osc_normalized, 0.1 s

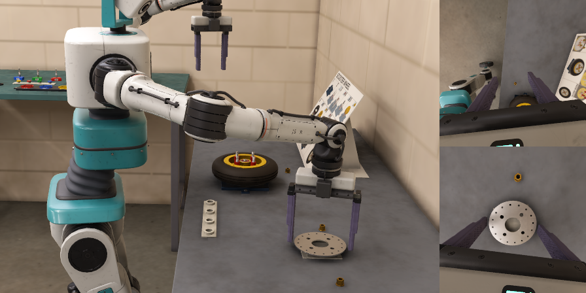R 500 -432 877, 0 0 -100, 89 -46 0, 128. L 390 336 1151, 0 0 -100, 100 6 0, 76. Base. Camera -3 -1583 1486, 21 93 -30, 98 -21 2

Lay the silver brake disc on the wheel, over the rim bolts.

[0.000, 0.000, 0.000, 0.000, 0.000, 0.000, -1.00, 0.000, 0.000, 0.000, 0.000, 0.000, 0.000, -0.18, 0.000, 0.000, 0.000]
